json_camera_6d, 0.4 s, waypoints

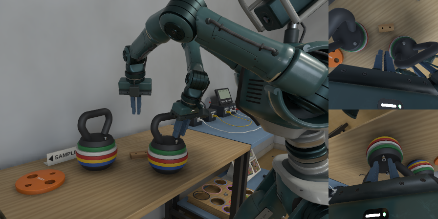R 54 85 871, -25 87 43, -74 11 -67, 26. L -102 4 882, -3 87 49, 100 3 0, 7. Base. Camera 412, 3 -98 -20
{"right": {"position": [0.054, 0.085, 0.871], "rotation": [0.626, 0.483, -0.612, -0.737, 0.111, -0.666], "gripper": 0.026}, "left": {"position": [-0.102, 0.004, 0.882], "rotation": [0.013, -0.485, 0.874, 1.000, 0.031, 0.002], "gripper": 0.007}, "base": [0.000, 0.000, 0.000]}

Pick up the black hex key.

{"right": {"position": [0.066, -0.015, 0.890], "rotation": [0.796, 0.358, -0.489, -0.566, 0.149, -0.811], "gripper": 0.026}, "left": {"position": [-0.102, 0.004, 0.882], "rotation": [0.013, -0.485, 0.875, 1.000, 0.031, 0.002], "gripper": 0.008}, "base": [0.000, 0.000, 0.000]}
